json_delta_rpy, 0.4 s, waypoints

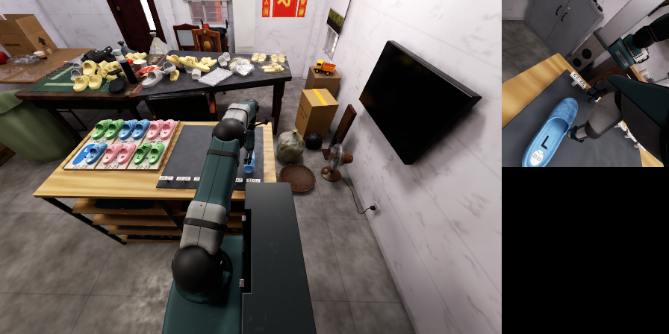R -48 -530 85, 10 2 -99, 6 100 3, 68, tips 15 5 124, 21 88 126, 4 88 125. Base. Head -90 50. Camera -61 96 746, 0 -64 -77, -100 0 0

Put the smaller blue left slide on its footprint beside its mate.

{"arm": {"position": {"x": 0.8, "y": 0.0, "z": 0.0}, "rotation": {"roll": 0.0, "pitch": 0.1, "yaw": 0.0}, "thumb": {"thumb_x": 0.0, "thumb_y": 0.2, "thumb_z": 0.0}, "index": {"index_x": 0.0, "index_y": 1.0, "index_z": -0.1}, "middle": {"middle_x": 0.0, "middle_y": 0.1, "middle_z": 0.0}}, "base": {"forward": -7.3, "left": 0.0, "turn_left": 0.1}}
